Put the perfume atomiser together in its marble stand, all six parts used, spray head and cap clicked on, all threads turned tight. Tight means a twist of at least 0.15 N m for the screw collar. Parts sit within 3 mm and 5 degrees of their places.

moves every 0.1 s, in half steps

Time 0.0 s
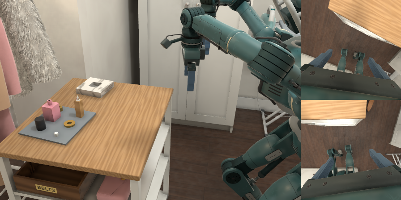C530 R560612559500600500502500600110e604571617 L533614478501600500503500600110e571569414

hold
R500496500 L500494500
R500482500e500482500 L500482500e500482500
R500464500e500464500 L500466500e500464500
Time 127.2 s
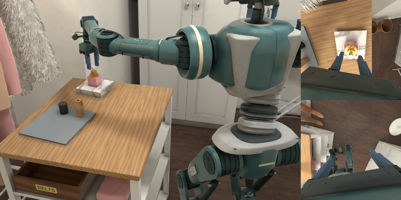C530 R625591586500600499597500524110e693550557 L430644588500600500558500582043e460591520

L481422457500484500500
L467452423500484500507
L459482400499484498500
L457496396499486498504
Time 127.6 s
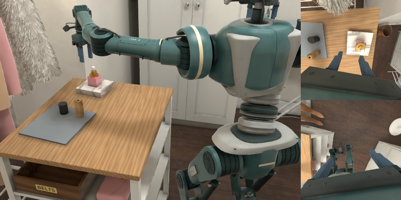C530 R625591586500600499597500524110e693550557 L424632575500600500548500588051e456588507

L456502395499486498500
L457502396500486500500
L458514398500484500500
L460530404500484500500
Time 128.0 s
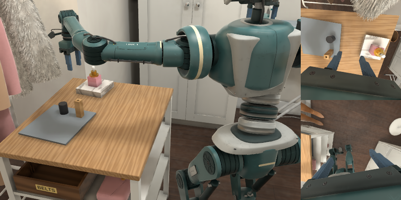C530 R625591586500600499597500524110e693550557 L415633553500600500539500592055e453589489

L464556418499484498500
L470576431499486498503
L473588439500486500500
L475586442500486500500
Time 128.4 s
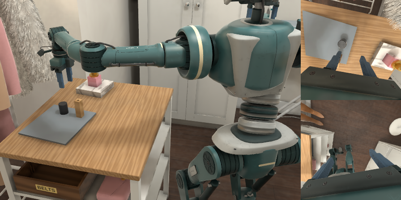C530 R625591586500600499597500524110e693550557 L408647538501600500528500596058e454591478

L479572451500488500500
L483556463498492501500
L490530482
L498510494501498502500
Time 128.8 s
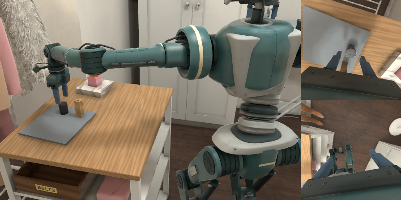C530 R625591586500600499597500524110e693550557 L405659530501600499522501597058e454591475

hold
L500500500500500500500
hold
hold
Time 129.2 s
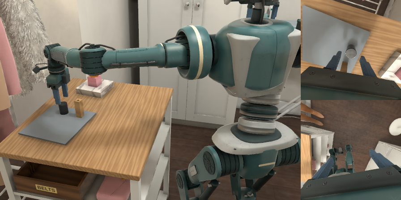C530 R625591586500600499597500524110e693550557 L405660530501600500522500598058e454591475

L500526500
L498552501
L498564501
L501556502
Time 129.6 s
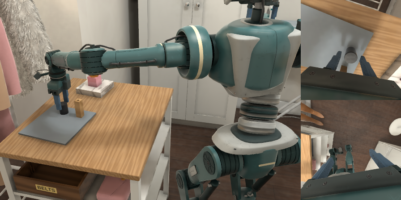C530 R625591586500600499597500524110e693550557 L405668530501600499522500598058e454593477

L502534499
hold
hold
hold
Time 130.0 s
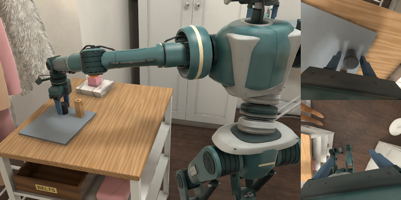C530 R625591586500600499597500524110e693550557 L405672530501600499522500598058e454593478

L498500501500500500460
L498500501500500500460
L500500500500500500460
L502500499500500500460
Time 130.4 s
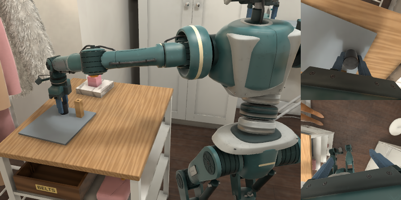C530 R625591586500600499597500524110e693550557 L405672530501600499522500598037e454594478

L500500500500500500490
L500500500500500500490
L500500500500500500490
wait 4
L505476511
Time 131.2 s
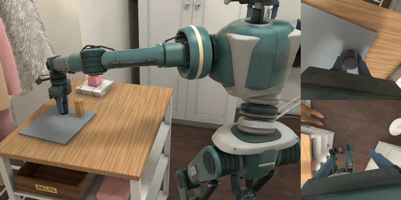C530 R625591586500600499597500524110e693550557 L405673530501600499522500598037e454594478

L510450522
L514424532
L515414536
L518408541
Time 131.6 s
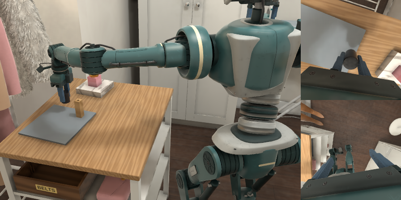C530 R625591586500600499597500524110e693550557 L407659535500600500522500598037e454592478

L520408544
L521410549
L524416554
Re498500501 L528426563e497484550
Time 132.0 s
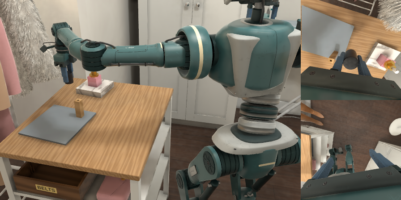C530 R625591586500600499597500524110e693550557 L412640546500600500522500597037e453591483

L531436571
L534458583
L539486590
L539506594
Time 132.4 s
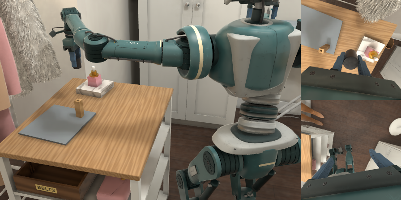C530 R625591586500600499597500524110e693550557 L419631562501600499522501598037e454588497

L539520594
L537530591
L536534586
L530534574
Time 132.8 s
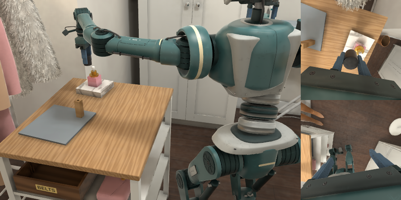C530 R625591586500600499597500524110e693550557 L427636581501600499522501598037e458589513

L522528555
L513516530
hold
L500500500
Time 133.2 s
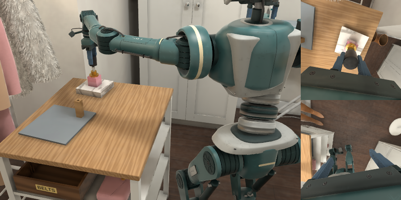C530 R625591586500600499597500524110e693550557 L430640589500600499522501598037e461590520

hold
hold
L498506501
L497512499
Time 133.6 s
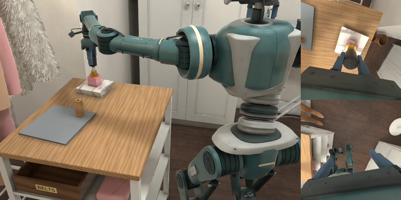C530 R625591586500600499597500524110e693550557 L430641589500600499522501598037e461590520

L498520501
L500526500
L500524500
L500520500
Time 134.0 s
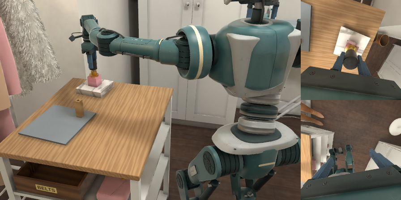C530 R625591586500600499597500524110e693550557 L430646589500600499522501598037e461592520

L500514500500504500500
L500510500500510500500
L500508500500522500500
L500508500500532500500
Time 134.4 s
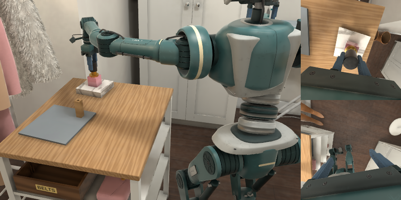C530 R625591586500600499597500524110e693550557 L430648589500600499533500594037e461593520

L500508500500538500500
L500508500500536500500
L500508500500522500500
L497508499
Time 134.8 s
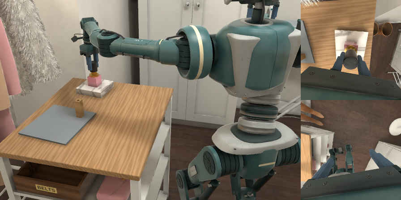C530 R625591585500600499597500524110e693550557 L430648589501600500551500586037e461593521

L497508499500502500500
hold
hold
L497500499
L497492499
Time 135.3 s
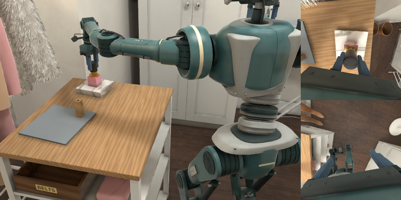C530 R625591586500600499597500524110e693550557 L430648589501600499552500586037e461593521

L497490499
hold
hold
hold
L503502501
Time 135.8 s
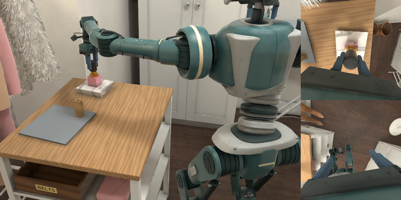C530 R625591586500600499597500524110e693550557 L430647589501600500551500586037e461593520

L503502501
L500504500500504500500
L500504500500512500500
L500506500500522500500
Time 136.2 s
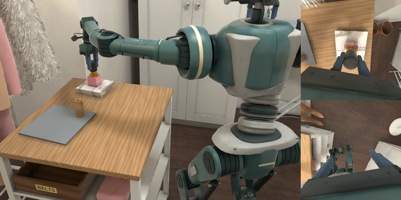C530 R625591586500600499597500524110e693550557 L430648589501600500554500584037e461593520

L500506500500532500500
L500508500500538500500
L500508500500536500500
L500506500500522500500
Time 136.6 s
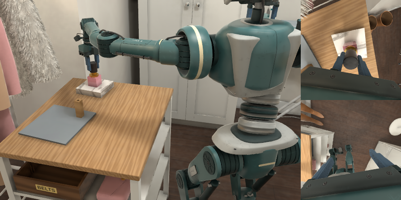C530 R625591586500600499597500524110e693550557 L430649589501600500573500568037e461594520

hold
L500500500501502502500
hold
L500500500500500500500
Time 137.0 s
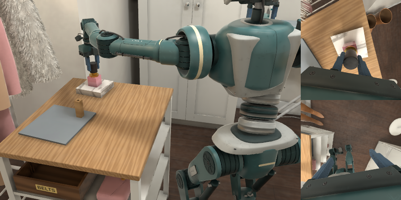C530 R625591586500600499597500524110e693550557 L430649589500600500576500565037e460594520

hold
hold
L500502500
L500506500
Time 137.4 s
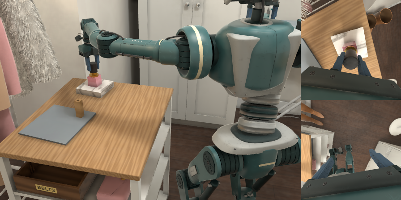C530 R625591586500600499597500524110e693550557 L430649589500600500576500565037e461594520

L500508500
L500506500
L500504500
L500504500
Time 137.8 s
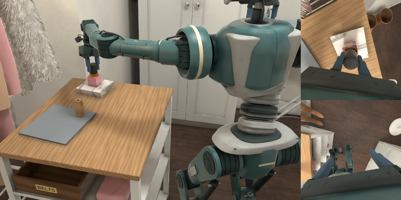C530 R625591586500600499597500524110e693550557 L430651589500600500576500565037e461594520

L500504500
L500504500
L500504500
L500504500
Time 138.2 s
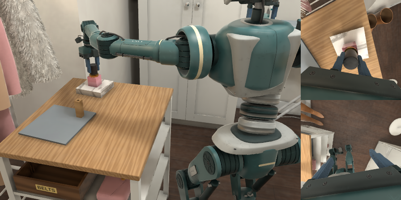C530 R625591586500600499597500524110e693550557 L430652589500600500576500565037e461595520

L500504500
hold
L500504500
L500504500
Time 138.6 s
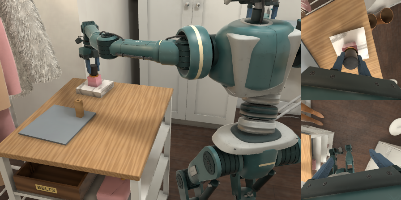C530 R625591586500600499597500524110e693550557 L430652588500600500576500565037e461595520

L498506501
L498508501
L498512501
L498516501
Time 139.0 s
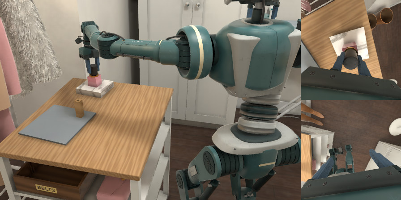C530 R625591585500600500597501524110e693550557 L430653589500600500576500565037e461595520

L497520502
L497524502
hold
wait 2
L497520502
